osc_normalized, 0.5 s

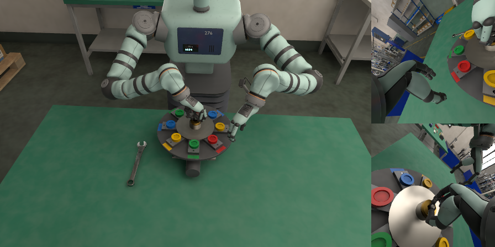R 427 2 132, 0 1 -100, 40 92 1, 6, tips 11 25 91, 15 51 92, 6 38 53. L 522 145 174, 0 0 -100, -79 61 0, 48, tips 13 -9 105, 17 -70 105, 4 -69 105. Base. Camera 1142 18 822, -71 -6 -70, -7 100 -1

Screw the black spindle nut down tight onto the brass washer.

[0.000, 0.000, 0.006, 0.000, 0.000, 0.000, 0.74, -0.040, -0.134, 0.062, -0.022, 0.126, 0.077, 0.000, 0.000, 0.000, 0.000, 0.000, 0.000, 0.000, 0.000, 0.000, -0.17, 0.000, 0.000, 0.000, 0.000, 0.000, 0.000, 0.000, 0.000, 0.000, 0.000, 0.000, 0.000]
